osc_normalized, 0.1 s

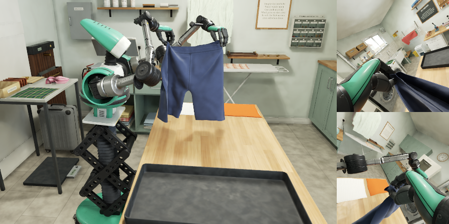R 349 55 658, 25 27 -93, 62 69 37, 1, tips 16 45 121, 22 61 125, 4 60 126, -12 54 122, -27 56 109. L 652 50 656, 30 -39 -87, -53 69 -50, 0, tips 17 -45 122, 22 -57 127, 4 -53 126, -13 -47 122, -28 -49 109. Base. Camera 490 -1561 879, -8 93 -37, 100 8 0

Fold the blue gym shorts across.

[-0.006, 0.047, -0.002, 0.000, 0.000, 0.000, 1.00, 0.000, 0.000, 0.000, 0.000, 0.000, 0.000, 0.000, 0.000, 0.000, 0.000, 0.000, 0.000, 0.000, 0.000, 0.000, 0.001, 0.050, -0.001, 0.000, 0.000, 0.000, 1.00, 0.000, 0.000, 0.000, 0.000, 0.000, 0.000, 0.000, 0.000, 0.000, 0.000, 0.000, 0.000, 0.000, 0.000, 0.000, 0.000, 0.000, 0.000]
